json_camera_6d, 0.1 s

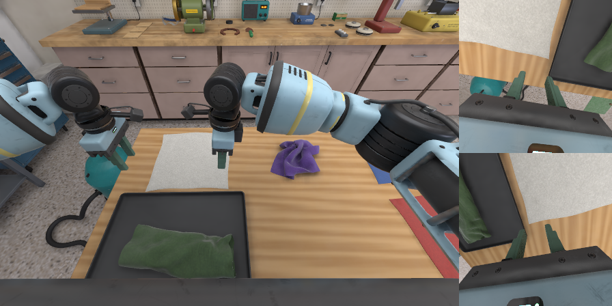R -21 13 492, -7 67 74, 1 -74 67, 39. L -288 17 493, 4 66 75, -1 75 -66, 41. Base. Head 0 49. Camera 1357, 0 -66 -75
{"right": {"position": [-0.021, 0.013, 0.492], "rotation": [-0.998, -0.051, -0.046, 0.008, -0.742, 0.670], "gripper": 0.039}, "left": {"position": [-0.288, 0.017, 0.493], "rotation": [0.999, -0.024, -0.036, -0.006, 0.748, -0.663], "gripper": 0.041}, "base": [0.000, 0.000, 0.000], "head": [-0.001, 0.849]}

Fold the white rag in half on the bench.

{"right": {"position": [-0.025, -0.003, 0.522], "rotation": [-0.996, -0.056, -0.065, -0.001, -0.748, 0.663], "gripper": 0.039}, "left": {"position": [-0.270, 0.003, 0.519], "rotation": [0.999, -0.018, -0.030, -0.006, 0.748, -0.663], "gripper": 0.041}, "base": [0.000, 0.000, 0.000], "head": [-0.001, 0.849]}
